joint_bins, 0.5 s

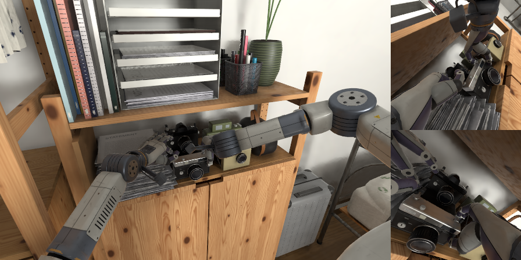R joints 102 11 -113 86 -136 70 -79, 682 -1 58, 31 -4 -95, 94 -14 31, 37, tips 15 23 124, 24 73 125, 7 76 125, -10 42 56, -22 42 51. L joints 50 45 -42 95 70 -37 -18, 680 170 83, 50 -26 -83, -55 64 -53, 17, tips 60 -84 79, 23 -93 128, 4 -139 114, -17 -141 102, -40 -125 82. Torso joints 639. Base. Camera 50 266 520, 85 -29 -45, -33 -94 0

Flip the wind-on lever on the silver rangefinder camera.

128 128 128 128 128 128 128 122 127 109 131 129 140 130 128 142 131 128 128 128 128 128 128 135 128 130 130 127 120 134 46 128 128 128 128 128 128 128 128 128 128 128 128 128 128 128 128 128 128 128
